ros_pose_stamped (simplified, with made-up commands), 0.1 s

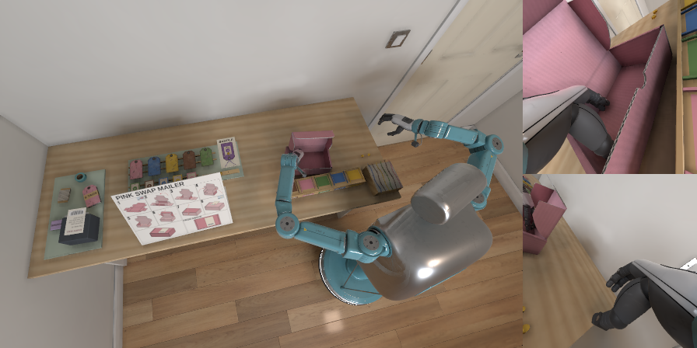R 570 -193 163, 31 11 -94, 89 32 33, 55, tips 15 12 124, 21 82 125, 4 82 126. L 617 257 16, 2 -1 -100, -64 77 -2, 96, tips 15 9 123, 21 -106 124, 4 -104 126. Base. Camera 166 669 1151, 37 -18 -91, -38 -92 2
right_pose: {position: {x: 0.5703, y: -0.1932, z: 0.1631}, orientation: {x: 0.567, y: 0.807, z: 0.134, w: 0.098}}
right_gripper: {position: 0.0553}
right_thumb: {thumb_x: 0.0149, thumb_y: 0.0118, thumb_z: 0.1244}
right_index: {index_x: 0.0209, index_y: 0.0818, index_z: 0.1252}
right_middle: {middle_x: 0.0039, middle_y: 0.0825, middle_z: 0.1256}
left_pose: {position: {x: 0.6174, y: 0.2569, z: 0.0163}, orientation: {x: -0.337, y: 0.941, z: -0.007, w: 0.007}}
left_gripper: {position: 0.0960}
left_thumb: {thumb_x: 0.0151, thumb_y: 0.0093, thumb_z: 0.1228}
left_index: {index_x: 0.0211, index_y: -0.1061, index_z: 0.1241}
left_middle: {middle_x: 0.0039, middle_y: -0.1045, middle_z: 0.1257}
base: {forward: 0.0000, left: 0.0000, turn_left: 0.000}

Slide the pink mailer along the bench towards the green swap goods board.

right_pose: {position: {x: 0.5709, y: -0.1964, z: 0.1610}, orientation: {x: 0.566, y: 0.809, z: 0.129, w: 0.092}}
right_gripper: {position: 0.0559}
right_thumb: {thumb_x: 0.0147, thumb_y: 0.0114, thumb_z: 0.1247}
right_index: {index_x: 0.0213, index_y: 0.0816, index_z: 0.1251}
right_middle: {middle_x: 0.0039, middle_y: 0.0827, middle_z: 0.1256}
left_pose: {position: {x: 0.6157, y: 0.2621, z: 0.0085}, orientation: {x: -0.339, y: 0.941, z: 0.006, w: -0.002}}
left_thumb: {thumb_x: 0.0161, thumb_y: 0.0123, thumb_z: 0.1218}
left_index: {index_x: 0.0210, index_y: -0.1061, index_z: 0.1242}
left_middle: {middle_x: 0.0029, middle_y: -0.1019, middle_z: 0.1267}
base: {forward: 0.0001, left: 0.0000, turn_left: 0.000}
